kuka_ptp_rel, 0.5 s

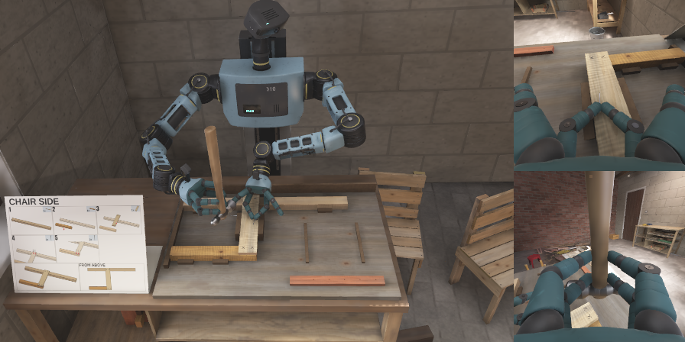R joints 60 38 -50 74 134 -35 20, 678 -96 247, 52 85 0, 85 -52 1, 16, tips 19 -16 130, 19 17 130, -19 17 130, -19 -17 130. L joints 83 22 -101 109 -160 75 4, 557 -14 85, 84 -14 -53, -16 -99 0, 112, tips 19 91 116, 19 -91 117, -19 -4 130, -19 9 130. Torso joints 612. Base. Camera 1602 116 1083, -79 -8 -61, -6 100 -6

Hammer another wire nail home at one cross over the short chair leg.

R: GRIP(1.1)
L: PTP_REL {A1 -0.06, A2 -0.13, A3 0.03, A4 0.14, A5 -0.06, A6 0.48, A7 0.28}
L: SET_middle({middle_x 0.0, middle_y -2.9, middle_z 0.3})
L: SET_ring({ring_x 0.0, ring_y -10.0, ring_z -2.4})
